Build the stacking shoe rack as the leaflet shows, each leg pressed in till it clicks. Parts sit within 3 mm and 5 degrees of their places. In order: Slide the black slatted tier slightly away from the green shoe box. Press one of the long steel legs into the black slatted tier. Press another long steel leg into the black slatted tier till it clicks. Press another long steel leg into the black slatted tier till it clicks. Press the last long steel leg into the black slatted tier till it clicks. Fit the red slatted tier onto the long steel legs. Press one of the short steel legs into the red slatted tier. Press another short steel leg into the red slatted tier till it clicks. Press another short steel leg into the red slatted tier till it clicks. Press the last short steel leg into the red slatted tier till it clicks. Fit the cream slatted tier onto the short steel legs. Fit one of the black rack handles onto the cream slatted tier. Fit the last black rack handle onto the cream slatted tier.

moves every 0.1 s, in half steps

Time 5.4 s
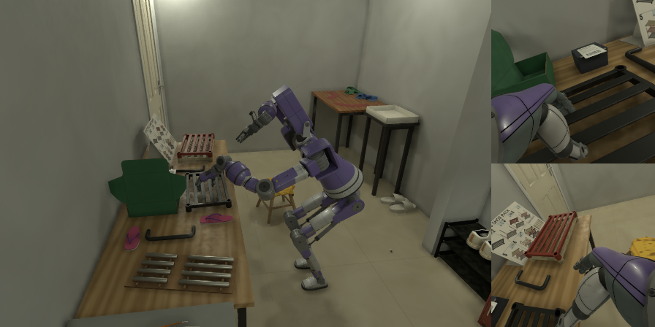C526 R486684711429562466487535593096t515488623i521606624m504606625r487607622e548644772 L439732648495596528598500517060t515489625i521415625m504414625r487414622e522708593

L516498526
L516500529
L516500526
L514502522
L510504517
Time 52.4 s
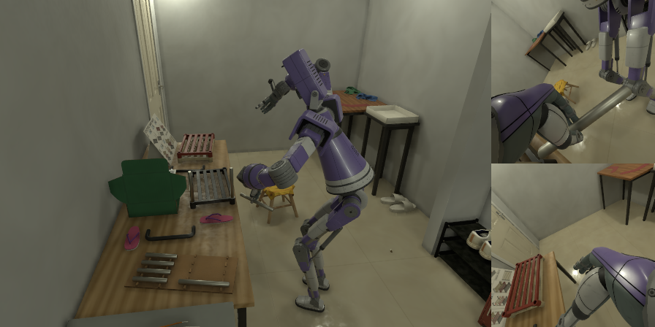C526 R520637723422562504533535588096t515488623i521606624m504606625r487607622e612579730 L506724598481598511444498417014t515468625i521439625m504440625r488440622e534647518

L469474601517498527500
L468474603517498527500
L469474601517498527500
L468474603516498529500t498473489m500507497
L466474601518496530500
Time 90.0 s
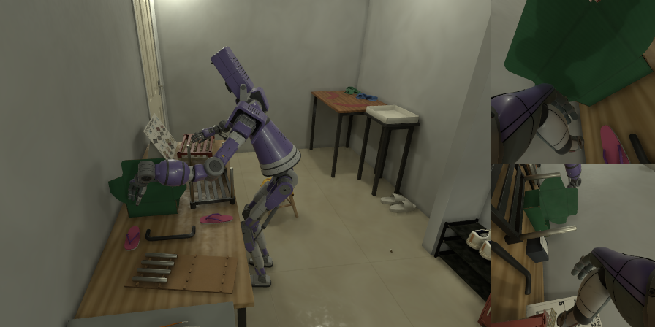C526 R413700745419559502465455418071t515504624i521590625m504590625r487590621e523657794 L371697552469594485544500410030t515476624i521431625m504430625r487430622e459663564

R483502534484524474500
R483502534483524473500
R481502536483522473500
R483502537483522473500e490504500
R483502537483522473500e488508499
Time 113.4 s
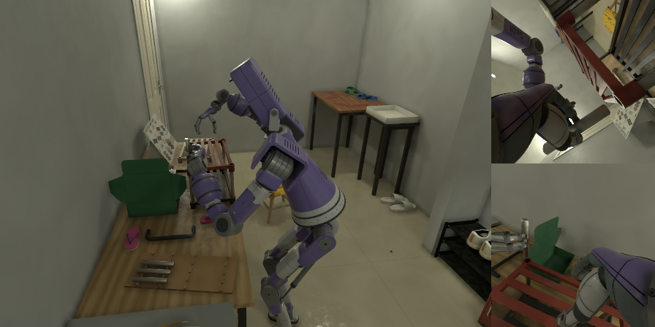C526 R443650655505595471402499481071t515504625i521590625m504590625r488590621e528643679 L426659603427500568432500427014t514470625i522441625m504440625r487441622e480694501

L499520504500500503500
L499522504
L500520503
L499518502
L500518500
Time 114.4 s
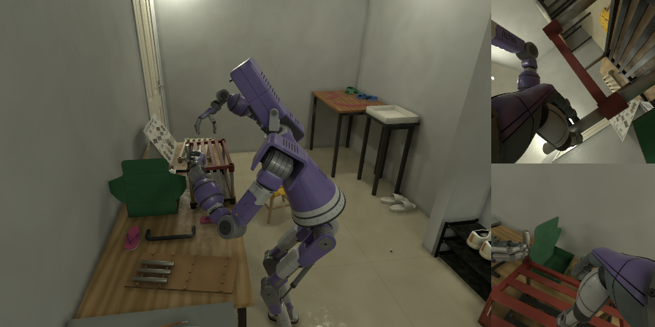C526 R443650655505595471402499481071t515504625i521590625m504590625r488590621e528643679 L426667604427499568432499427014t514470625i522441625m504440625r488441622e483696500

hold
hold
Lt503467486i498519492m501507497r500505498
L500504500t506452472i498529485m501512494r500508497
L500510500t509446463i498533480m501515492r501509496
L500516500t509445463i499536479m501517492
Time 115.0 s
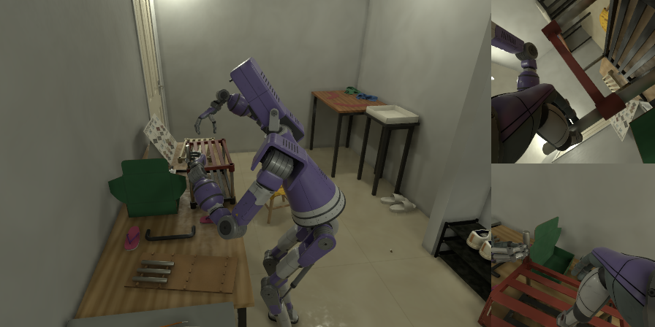C526 R443650655505595471402499481071t515504625i521590625m504590625r488590621e528643679 L426668604427499568432499427013t514469624i520441625m504441625r487441621e484696500

L500516500
L500518500
L500522500
L500528500
L497532500
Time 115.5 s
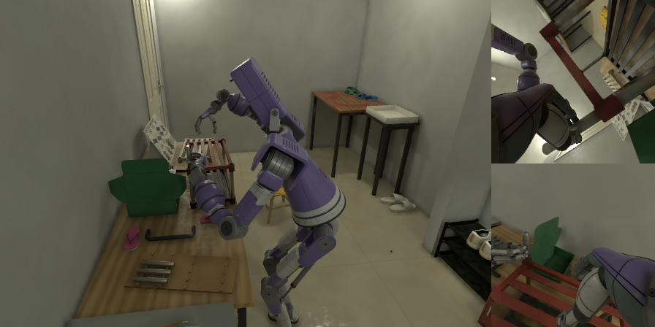C526 R444650655505595471402499481071t515504625i521590625m504590625r488590621e528643679 L427669604427497568432500427013t513469624i520442625m505441625r488441621e485697500

L497534500t512444461i498534480m500517491r501508497
L497532500
L500532500
hold
hold
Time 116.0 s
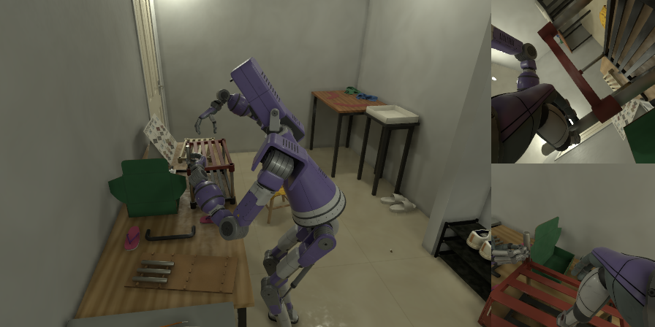C526 R444650655505595471402499481071t515504625i521590625m504590625r488590621e528643679 L426670604427496568432500426013t510469624i521442625m503441625r488441621e485697500

L500512500t510453474i499527487m502513494r500506498
L500498500t503482495i500510497m501505498r500502499
L500496500t500501500i500499500m499500500r500499500
Lt499501500m499499500
Lt499501499i500498499m499498499r500498500
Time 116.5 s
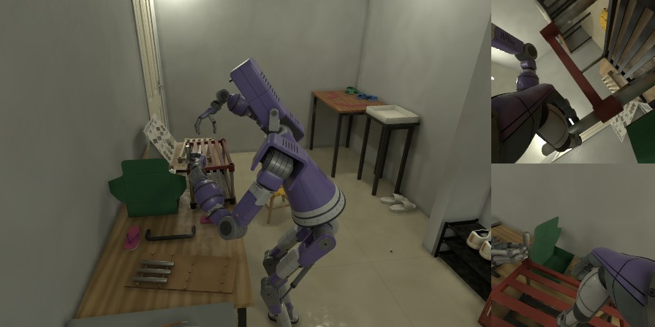C526 R444650655505595471402499481071t515504625i521590625m504590625r488590621e528643680 L427670604427499568432499427018t511472625i521440626m503439625r488440621e484697500

Lt499501499i500498499m500498499r500497500
Lt500504499i500495500m500494500r500494500
L502498497t503507500i500491501m501491501r500491500
L518488481t503504500i500493500m501494500
L535480461498500499500t503501501m501497500
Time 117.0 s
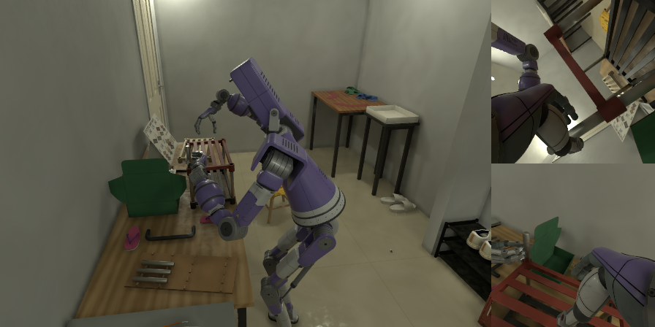C526 R443650655505595471402499481071t515504625i521590625m504590625r488590621e528643679 L429668602427499568432499427032t513478624i521431625m504431625r488431621e485697498

L530490435493496490500t502498501
L514508416487492481500
L493526411483490473500e515492439
L479534416481490469500e507486446
L472540416479490468500
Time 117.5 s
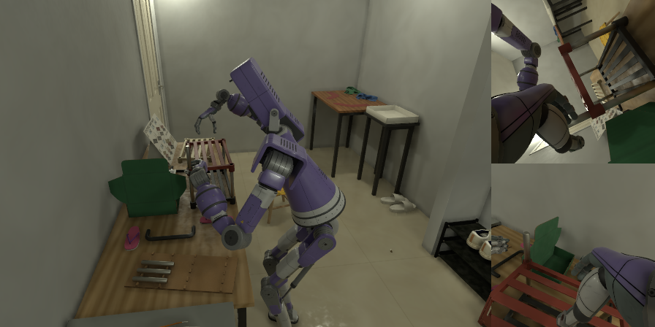C526 R443650655505595471402499481071t515504625i521590625m504590625r488590621e528643679 L429673580424524561438503422030t515476625i521430625m504431625r488430621e489695483

L469540416479488468500
L468542415479488468500
L469542416479488468500
L471542417479488468500
L470540419479490468500
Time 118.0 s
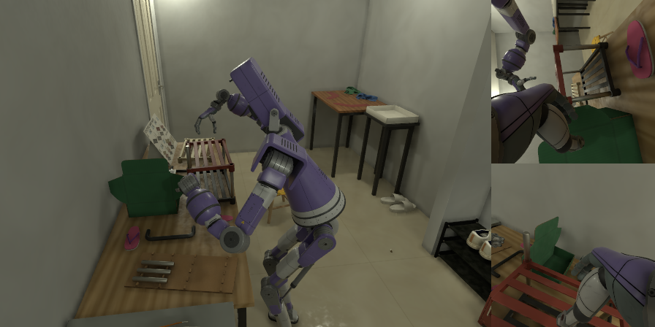C526 R443650655505595471402499481071t515504625i521590625m504590625r488590621e528643679 L423684560429553547447504416030t515476625i521430625m504431625r488430621e488688470

L468540418479490468500
L470542419479488468500
L470542419481488469500
L471540420481488469500
L471540420482486467500
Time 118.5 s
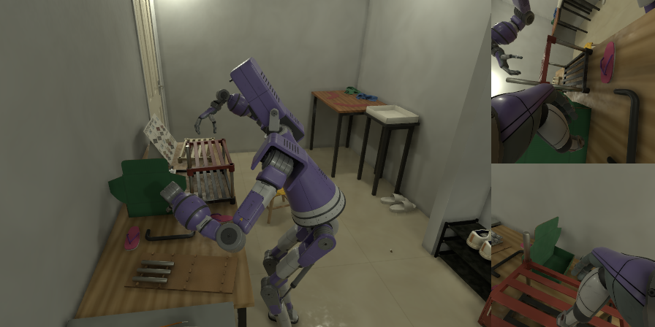C526 R444650655505595471402499481071t515504625i521590625m504590625r488590621e528643679 L415697535447581527458503409030t515476625i521430625m504431625r488430621e485680463

L475540422485484467500
L476540424487482466500
L477538426489482467500
L478538428489482467500
L478536428489480467500
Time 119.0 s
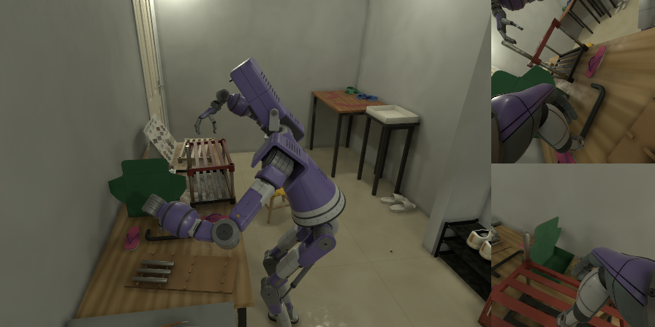C526 R443650655505595471402499481071t515504625i521590625m504590625r488590621e528643679 L409708514472595511474504404030t515476625i521430625m504431625r488430621e481675461

L480538426489480467500
L478540425489482467500
L478546428489482467500
L480554436491484471500
L488560459494488481500
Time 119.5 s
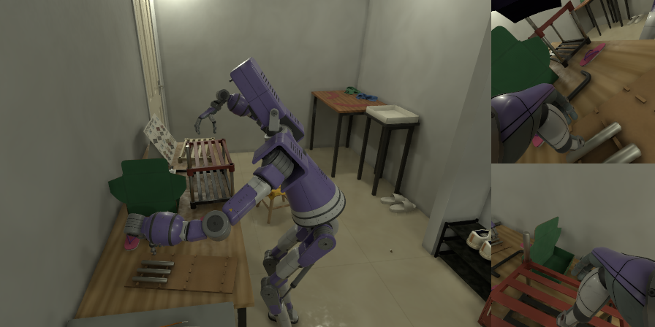C526 R443650655505596471402499481071t515504625i521590625m504590625r488590621e528643679 L405720495499600501490501401030t515476625i521430625m504431625r488430621e473670467

L496556482
L500538497
hold
L500502500
hold
L500502500
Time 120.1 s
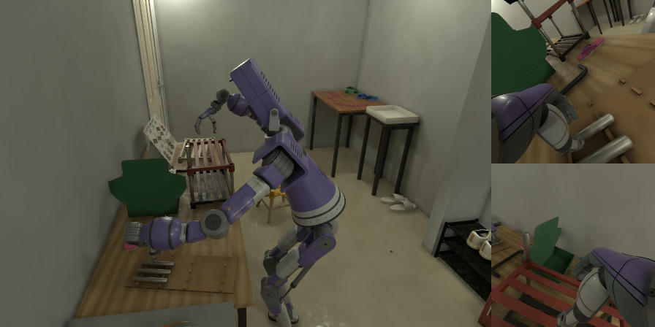C526 R443650655505595471402499481071t515504625i521590625m504590625r488590621e528643679 L405727494500600500491500400030t515476625i521430625m504431625r488430621e471671470

L500512500
L500526500
L500536500
L500538500
L500532500
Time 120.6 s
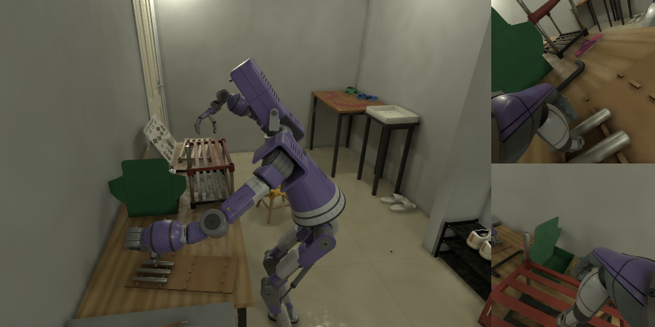C526 R443650655505595471402499481071t515504625i521590625m504590625r488590621e528643679 L405734494500600500491500400030t515476625i521430625m504431625r488430621e470672473

L500524500
hold
L500504500
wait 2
Lt500496499i500501500m500503500r500502500
Lt500493499i500503500m500505500r500504500
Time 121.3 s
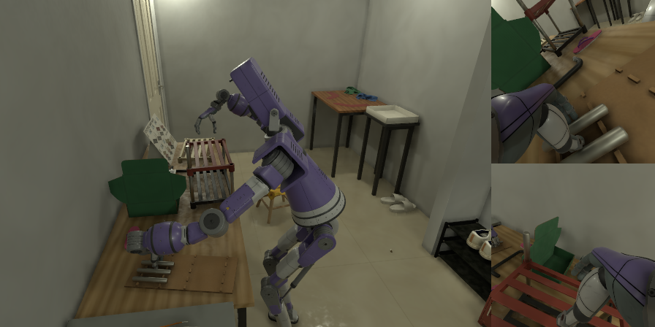C526 R443650655505595471402499481071t515504625i521590625m504590625r488590621e528643679 L405737494500600500491500400029t515475625i521431625m504431625r488430621e469672474

Lt500494500m500505500
Li500503500m500505500r500504500
Lt500497500i500504500m500505500r500504500
Lt500495500m500505500r500504500
Lt500499500i500504501m500500499r500504500
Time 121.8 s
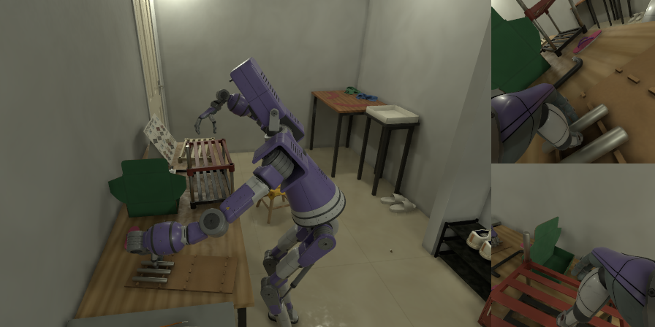C526 R444650655505595471402499481071t515504625i521590625m504590625r488590621e528643679 L405737494500600500491500400018t515470625i521436625m504438626r488437621e469672474

Li500504500m500499499r500504500
Lt500500499i500505500r500504500
Lt501492498i500503499m500502500r500501500
Lt502481495i500508498m500505499r500502499
Lt503472490i499512495m500508497r500503499
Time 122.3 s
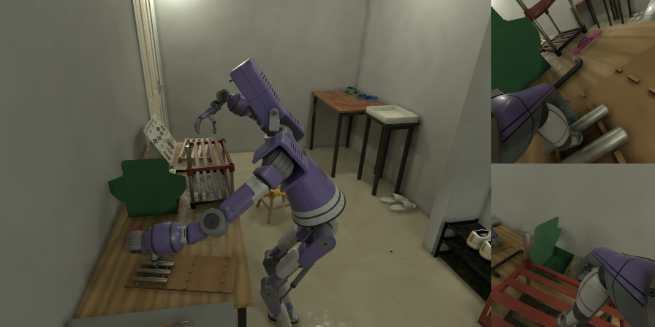C526 R443650655505595471402499481071t515504625i521590625m504590625r488590621e528643679 L405737494500600500491500400015t515469625i521438626m504438625r487439622e469672474

Lt503472489i499515494
Lt503472489i499516494m501509497r501504499
Lr501505498
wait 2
L498474506502502501500
L498452516503506502500
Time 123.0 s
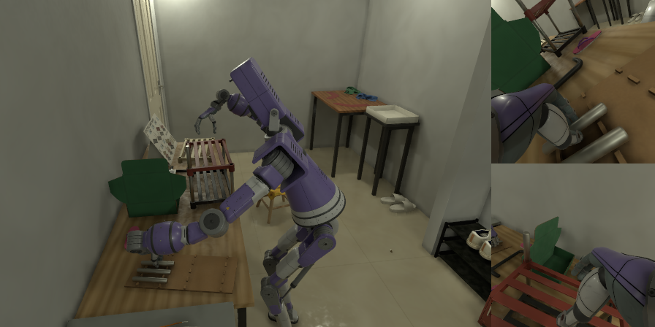C526 R443650655505595471402499481071t515504625i521590625m504590625r488590621e528643679 L405735495500600501491501400014t516468625i521438625m504439625r488440621e470672473

L499458546509514509500t501472489r500503499
L505480575514522515500
L518482592519526521500
L531470587524526522500
L546458580524524522500
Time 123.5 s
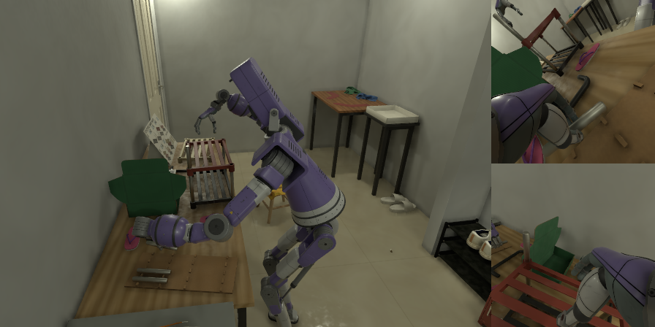C526 R443650655505595471402499481071t515504625i521590625m504590625r488590621e528643680 L408726513487598515471510405014t516468625i520438625m504439625r488441621e475677472

L557450578525522523500e547528472
L563446577525520523500
L563444577528520523500
L561444576526522522500
L558446577525522523500
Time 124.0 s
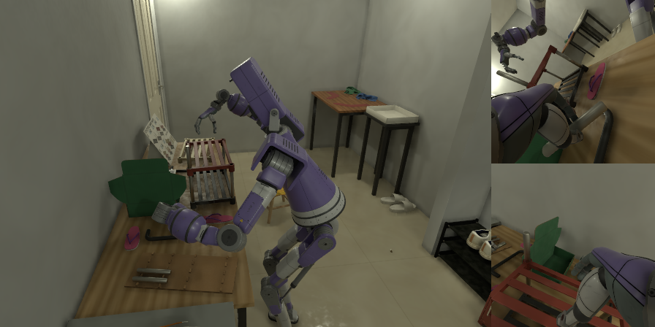C526 R444650655505595471402499481071t515504625i521590625m504590625r488590621e528643679 L421713533473589537453521415014t516468625i520438625m504439625r488441621e486684467

L560446578525520523500t499473489
L560446578525520523500
L559446575525520523500
L560446578528522523500
L560448578526522522500
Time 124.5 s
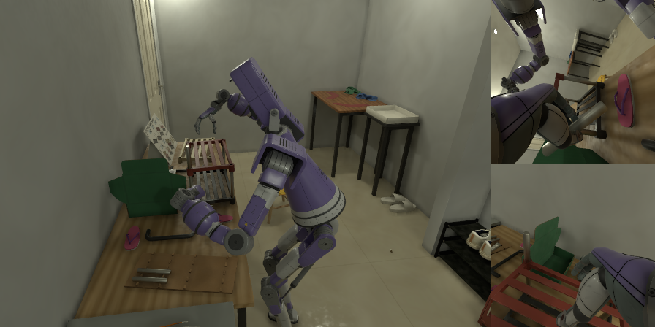C526 R443650655505595471402499481071t515504625i521590625m504590625r488590621e528643679 L437698554464571561433526431014t516468625i520438625m504439625r487440621e492691471

L558448577525522523500
L557448578525520523500
L557448578525520523500
L559446579525522523500
L557446578525522523500
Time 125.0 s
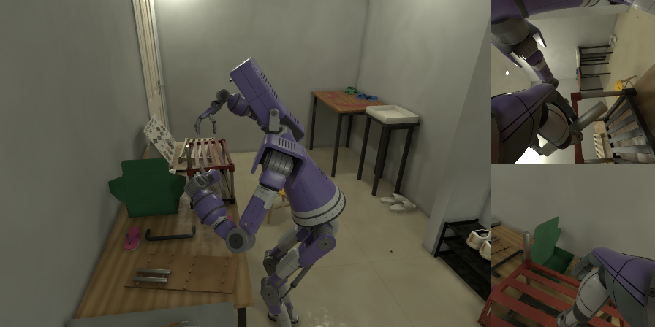C526 R444650655505595471402499481071t515504625i521590625m504590625r488590621e528643679 L454682578466544583414522453014t516468625i520438625m504439625r487440621e492697482

L555448577525520523500
L557448578525520523500
L555448577525520523500
L557446578525520523500e482502566
L556446580525520523500e468488551
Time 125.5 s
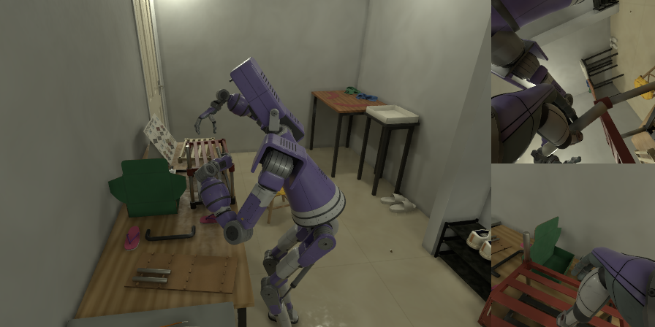C526 R443650655505596471402499481071t515504625i521590625m504590625r488590621e528643679 L469667599476517596404511474014t516468625i520438625m504439625r487440621e489699499

L554450576524520522500e453474535
L541468559519516518500e459474522
L526490539513512512500e473482513
L513498519e488492503
hold
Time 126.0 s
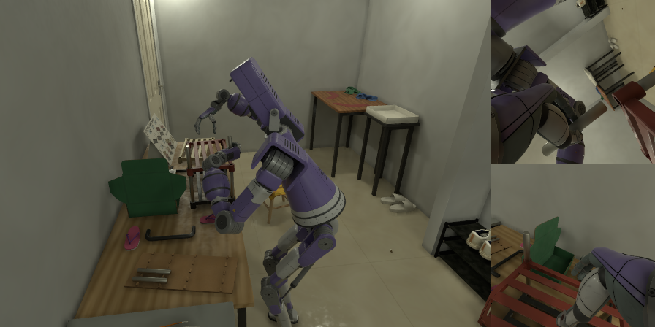C526 R443650655505595471402499481071t515504625i521590625m504590625r488590621e528643679 L479659613487500599401500487014t516468625i520438625m504439625r487440621e481694505

Lt498473489m500508496
hold
hold
hold
L499510502499500504500
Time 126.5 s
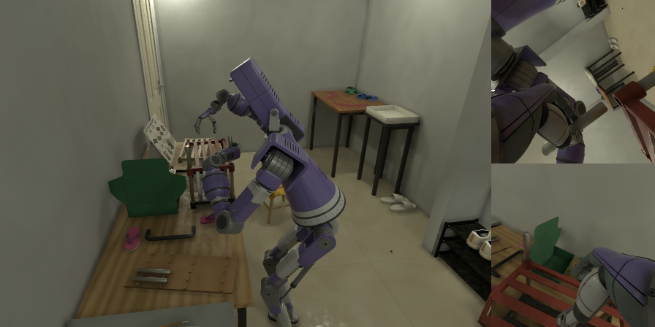C526 R443650655505595471402499481071t515504625i521590625m504590625r488590621e528643679 L479659613488500599401500488014t515468625i520438625m504439625r487440621e481694505

L499518502499500509500
L499522502500500510500
L496520502500500507500
L499520502499500504500
L500518500
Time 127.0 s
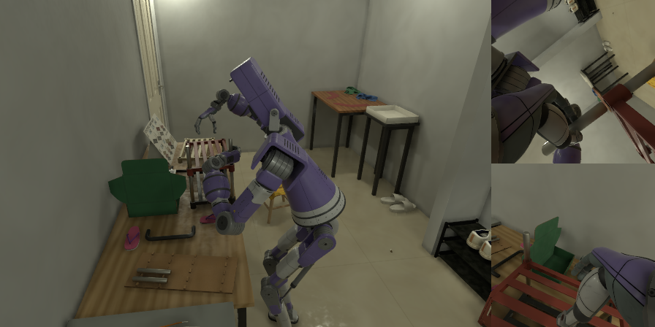C526 R443650655505595471402499481071t515504625i521590625m504590625r488590621e528643679 L478664614488500599401493488014t515468625i520438625m504439625r487440621e482695504

L500518500
L500516500
L500510500
L500504500
hold
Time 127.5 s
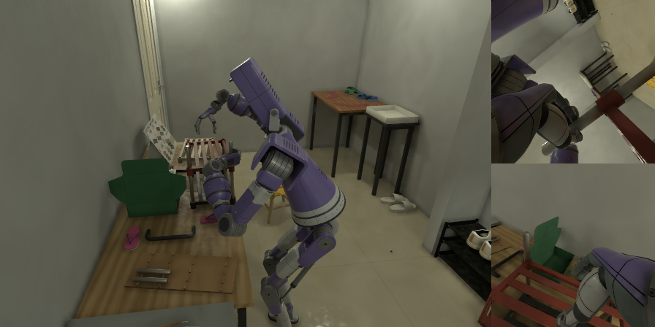C526 R443650655505595471402499481071t515504625i521590625m504590625r488590621e528643679 L478667614488500599401493488014t515468625i520438625m504439625r487440621e483696503

hold
Lt500468485i500519492m501510495r501504499
L500506500t505452471i499529486m501516492r501506498
L500510500t507446463i498533482m501518490r501508497
L500514500t507446462i498534482m501519490
L500514500
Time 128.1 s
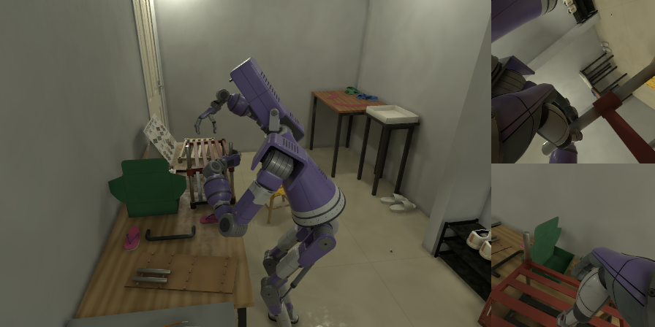C526 R443650655505595471402499481071t515504625i521590625m504590625r488590621e528643679 L479669614488500599401493488012t515467624i521439625m504439625r488440621e484697503

L500516500
L500520500
L497524500
L497524500
L498524499t512445460i500534481m499518491
